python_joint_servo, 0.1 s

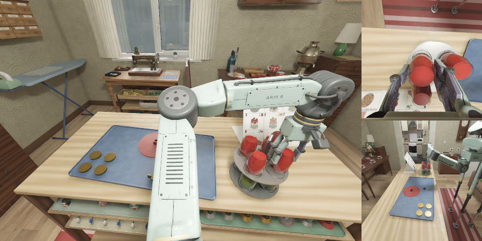R joints -12 113 80 97 -114 -96 -90, 602 -320 180, 0 0 -100, -3 100 0, 56. Torso joints 611. Base. Camera 244 6 559, 82 6 -57, 7 -100 0
arm.servo_j([-0.208, 1.965, 1.404, 1.687, -1.982, -1.681, -1.569])
arm.gripper.move(0.056)
torso.move(0.611)
base.move(0.000, 0.000, 0.000)

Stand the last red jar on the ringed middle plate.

arm.servo_j([-0.214, 1.948, 1.414, 1.709, -1.965, -1.666, -1.578])
arm.gripper.move(0.047)
